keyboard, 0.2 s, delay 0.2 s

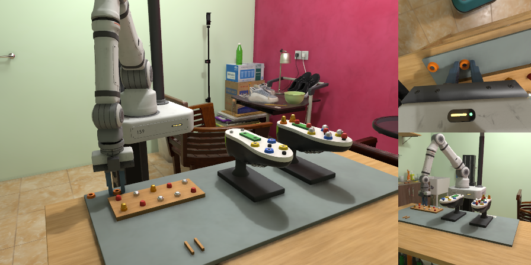R -250 421 800, 0 100 1, 96 -1 29, 23. Base. Camera 445, -1 30 95, 100 2 0

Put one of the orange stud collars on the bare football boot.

> d1 r14 w1 x23
